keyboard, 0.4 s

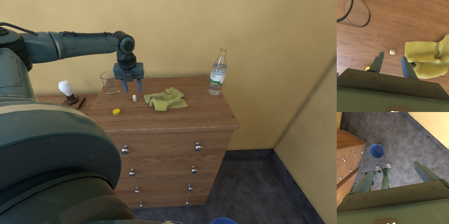R 571 219 34, 0 100 0, 74 0 -67, 110. L -154 359 586, -1 98 17, 100 0 5, 48. Camera 1326, 0 64 77, 100 0 0

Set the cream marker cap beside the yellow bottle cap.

L> d1 w1
